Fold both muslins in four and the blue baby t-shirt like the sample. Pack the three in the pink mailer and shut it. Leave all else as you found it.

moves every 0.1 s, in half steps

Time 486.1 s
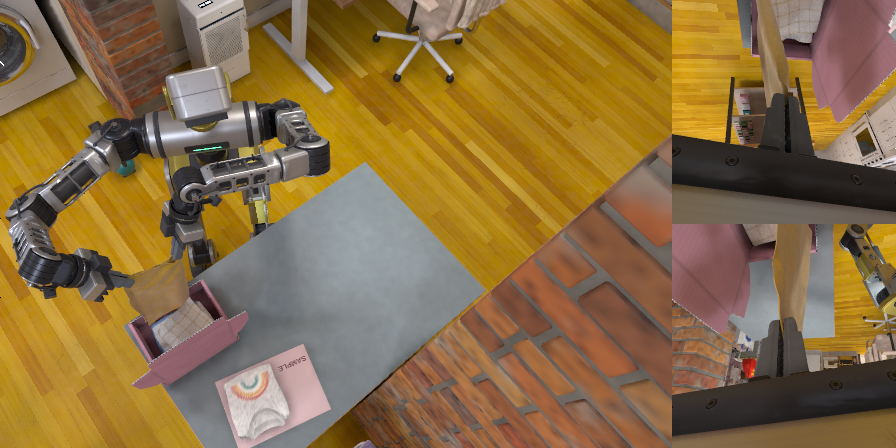C565 R407796344553584515445520581003e343794381 L430794359476589461554479419002e507760412

R503512506498510498500 L508512497503508491500
R503512506500510498500 L508510497503508491500
R505512503500510498500 L508508497503508491500
R502508502 L506506497
hold
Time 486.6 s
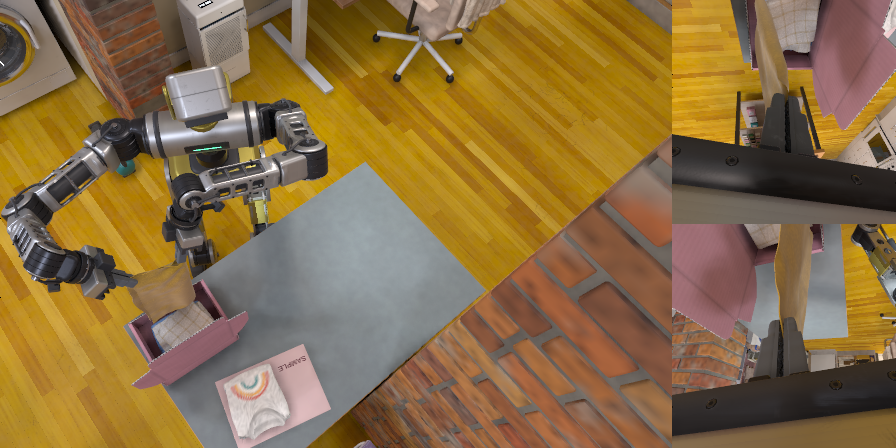C565 R407799345555583509452522585003e339796383 L432797359480592465548478415002e506762411

hold
hold
hold
hold
hold
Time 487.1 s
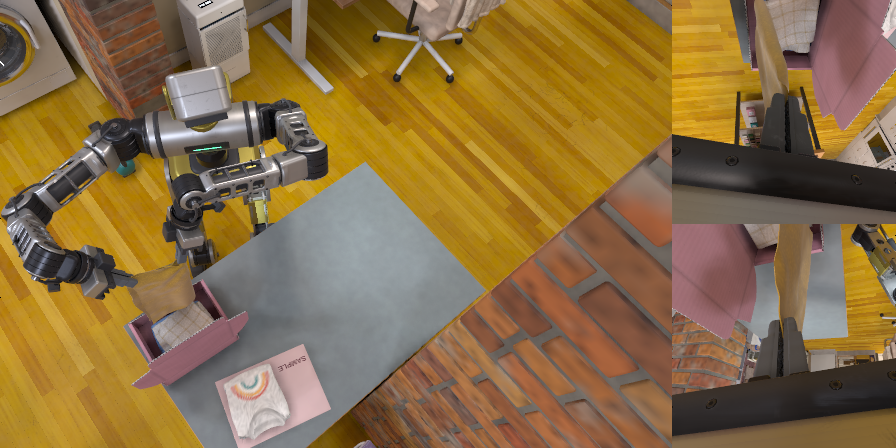C565 R407799345555583509452522585003e339796383 L432797358480592465548478415002e506762411

R502504498 L502504498
R503508495 L503506495
R505510491 L505510493
R507510491 L507512493
R508514489 L507514491
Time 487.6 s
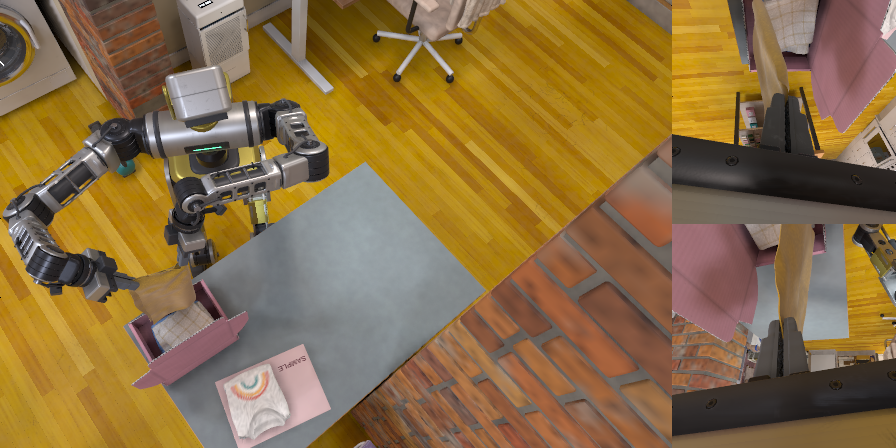C565 R409801343555583509452522585003e340797383 L433799357480592465548478415002e507763410

R508516489 L508514489
R508516487498500500500 L510516484498500498500
R510518482496500499500 L512518482497498496500
R513520478495498497500 L513522482495498497500
R515524476495498497500 L513524478495498497500
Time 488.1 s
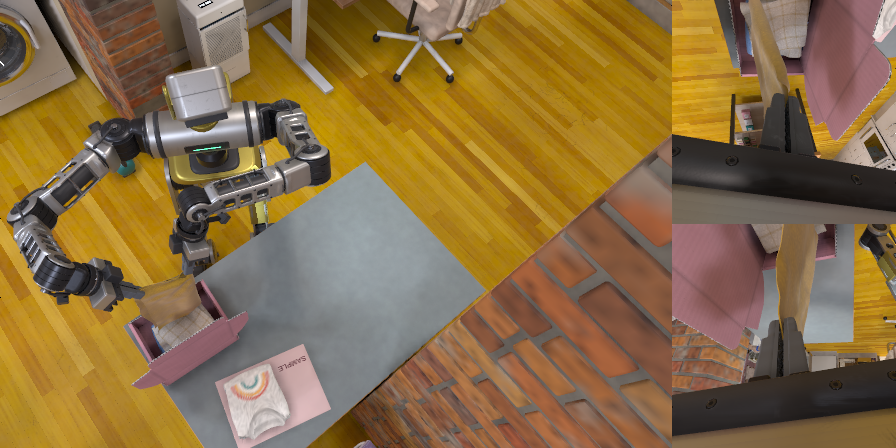C565 R411806339556583508452524584003e342799381 L436804353482591463548475416002e508765409

R515526476495500497500 L513524478496498499500
R513526476493500497500 L513526478495498497500e506506499
R513526476493498497500 L513528480493498497500e504504499
R513526478491498497500 L511526480491498495500
R513530478491498495500 L511528480493498495500
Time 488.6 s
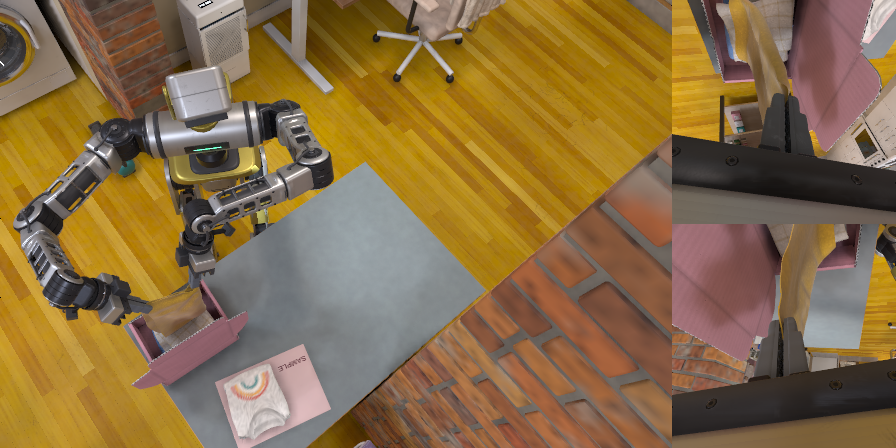C565 R415813332558581505451530582003e344803380 L440811347485589458549469418002e509767408

R511530478491498495500 L511530480493498495500
R511530476493498495500 L509530480491498495500
R511530476493498495500 L509530480491498495500
R511530478491498495500e500510500 L509532480493498495500
R511532478491498495500 L509532480493498495500
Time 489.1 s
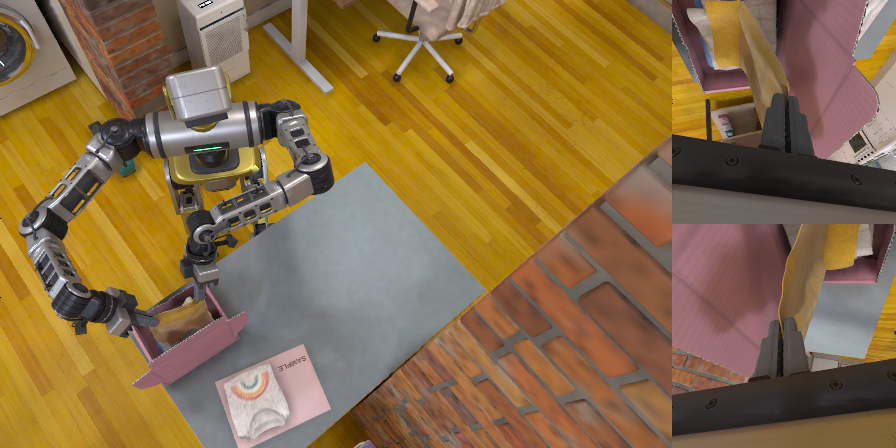C565 R418821326562579500451538578003e345807379 L442819342490587451549462422002e509770406

R509534476491498493500 L509532480491496493500
R510534474489498494500 L509534478489496494500
R510534474489496494500 L507536477489496494500
R509536476489496492500 L507536479489496494500e487506494
R507536481489498492500 L506534483489498492500
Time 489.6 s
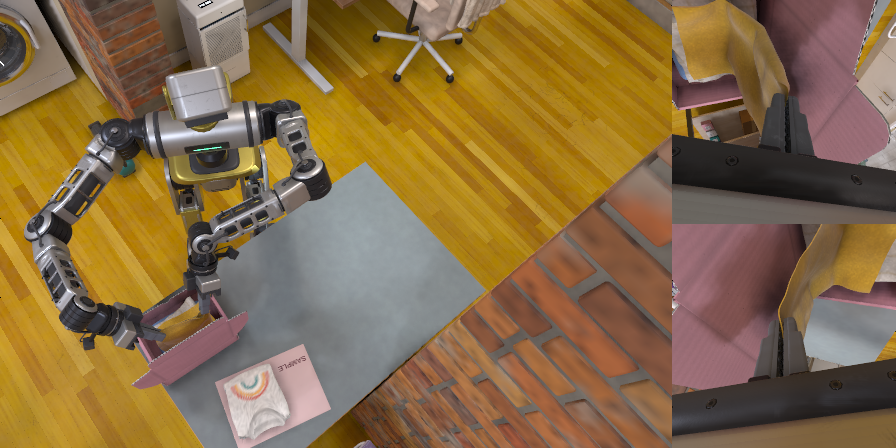C565 R421831320567575495451548572003e346813379 L444829336497582443549452428002e507773404

R504532483489498494500 L502532488491498491500
R502530488493496495500 L501530492493496495500
R501528492 L499528494
R499526496498498498500 L498526498498498498500
R500524498496498499500 L500524498498498498500
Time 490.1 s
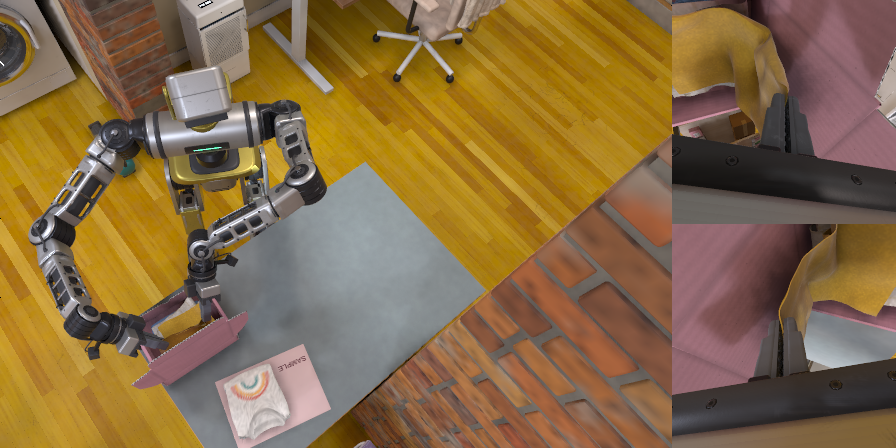C565 R422839317570571493451554569003e346818380 L444837333502579439549446432002e504776402

R498514498 L500514500
L500504500500498500500
hold
hold
hold
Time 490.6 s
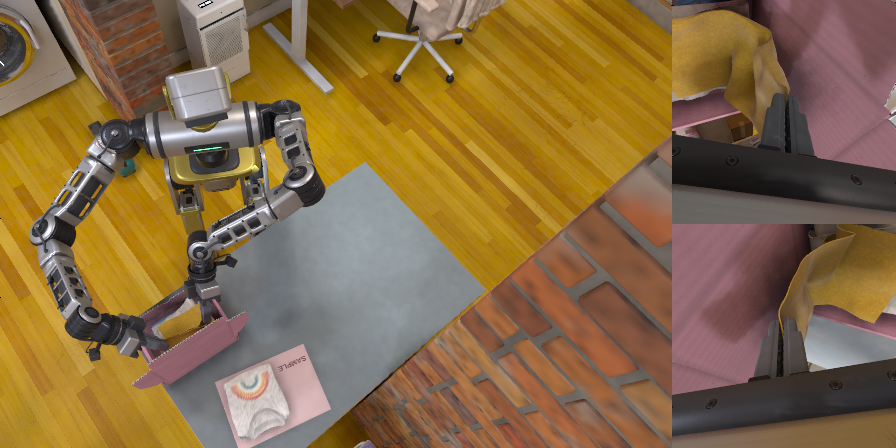C565 R421841317570571493451555568003e346819380 L444839333503579438549445432002e504777402

R494506511 L494510511
R487514524498500502500 L485518522
R482518529 L482520527
R482520527e469502521 L485520524e490496499
R485522522500502502500 L487522522
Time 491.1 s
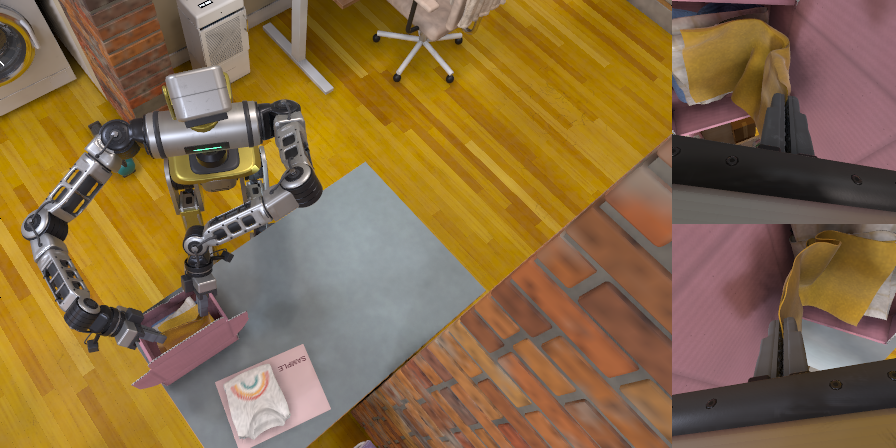C565 R418845323569572492451555567003e339820384 L441844339503579438549445433002e502777401

R485522522498502502500 L487522522
R485524522 L487524522
R487524520 L487524520
R487528518500500502500 L488526518
R487528518 L488526518
